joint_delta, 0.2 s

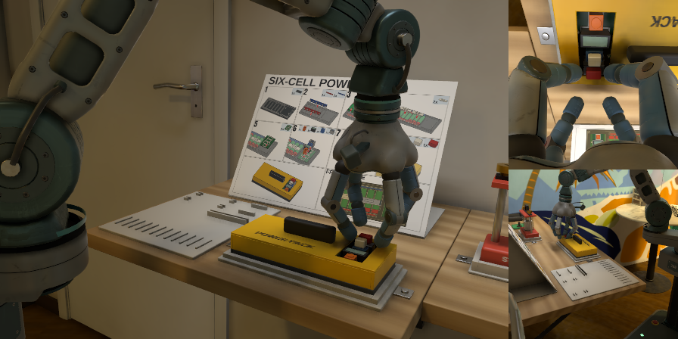R joints 71 -14 25 93 -8 57 -77, 377 -507 866, 12 -4 -99, 88 46 9, 44, tips 0 -32 157, 31 0 157, 0 32 157, -32 0 157. Torso joints 490. Base. Camera -248 -485 1095, 94 23 -24, 24 -97 2

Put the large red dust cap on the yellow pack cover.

R500501494497498507502501t500500500i504500501m500500500r500500500 B500500500
